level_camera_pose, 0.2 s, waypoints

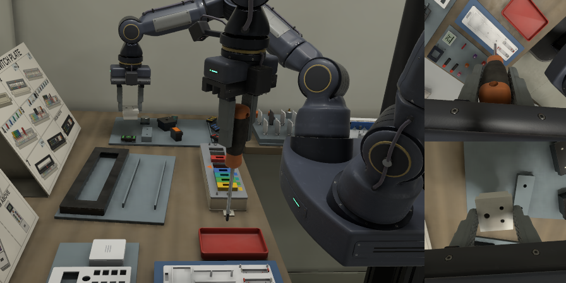R -213 425 1243, -1 100 0, 97 1 25, 46. L 54 248 627, 0 100 0, 73 -1 69, 33. Base. Camera 529, 3 38 92, 100 -7 0
R447606561499600500597501525046 L513562407500600500573499569033 B500500500

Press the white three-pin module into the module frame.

R458604555500600500597500523036 L513562407500600500573499569000
